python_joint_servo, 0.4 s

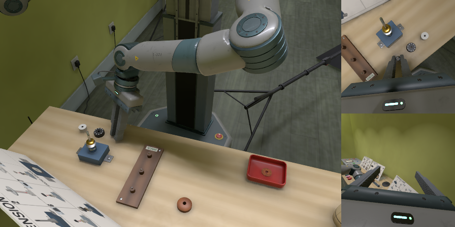R joints 50 35 4 144 -107 81 24, 520 -172 1388, 69 72 -7, 72 -69 0, 128. L joints 74 24 -110 113 45 -67 -102, 540 35 817, 30 -13 -94, -40 -91 0, 17. Torso joints 785. Camera 989 467 1463, -64 -34 -69, -45 89 -2
right.servo_j([0.865, 0.617, 0.074, 2.515, -1.874, 1.420, 0.422])
right.gripper.move(0.128)
left.servo_j([1.288, 0.425, -1.914, 1.966, 0.785, -1.177, -1.783])
left.gripper.move(0.017)
torso.move(0.785)

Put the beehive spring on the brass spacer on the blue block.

left.servo_j([1.414, 0.441, -1.850, 2.052, 0.934, -1.250, -1.789])
left.gripper.move(0.008)
